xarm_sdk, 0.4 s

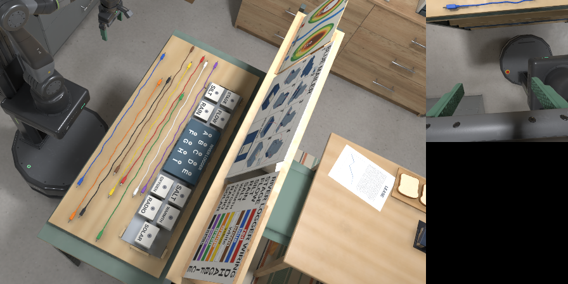R 216 289 256, 0 0 -100, 0 -100 0, 110. Base. Camera 859 -644 1667, -4 43 -90, 90 41 16
arm.set_servo_cartesian([215.7, 289.4, 256.2, 179.9, 0.0, 0.0])
arm.set_gripper_position(850)
base.move(0.0, 0.0, 0.0)

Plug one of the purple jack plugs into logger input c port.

arm.set_servo_cartesian([215.1, 289.3, 219.8, 179.9, 0.0, 0.0])
base.move(-0.2, 0.0, 0.0)
